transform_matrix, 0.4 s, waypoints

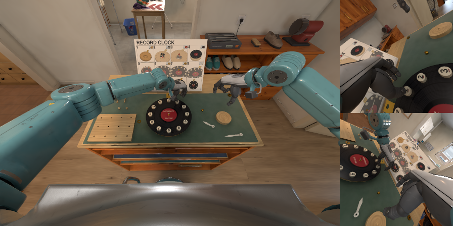R 471 -234 177, 1 0 -100, 86 51 1, 47, tips 15 5 124, 15 89 124, 6 43 74. L 576 -57 66, 7 -7 -99, -67 74 -10, 31, tips 15 -23 125, 24 -69 126, 6 -70 125. Base. Head 0 55. Camera 120 0 551, 58 0 -82, 0 -100 0
right matrix: -0.510 0.860 0.006 0.471 0.860 0.510 0.001 -0.234 -0.002 0.006 -1.000 0.177; gripper: 0.047; thumb: 0.015 0.005 0.124; index: 0.015 0.089 0.124; middle: 0.006 0.043 0.074
left matrix: -0.740 -0.668 0.072 0.576 -0.672 0.737 -0.074 -0.057 -0.004 -0.103 -0.995 0.066; gripper: 0.031; thumb: 0.015 -0.023 0.125; index: 0.024 -0.069 0.126; middle: 0.006 -0.070 0.125
base: 0.000 0.000 0.000
head: -0.001 0.959

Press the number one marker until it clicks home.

right matrix: -0.510 0.860 0.005 0.472 0.860 0.510 0.002 -0.234 -0.001 0.005 -1.000 0.176; middle: 0.006 0.044 0.075
left matrix: -0.740 -0.669 0.072 0.576 -0.673 0.736 -0.072 -0.057 -0.005 -0.102 -0.995 0.053; gripper: 0.029; thumb: 0.015 -0.025 0.125; index: 0.024 -0.070 0.126; middle: 0.006 -0.069 0.125
head: -0.004 0.960
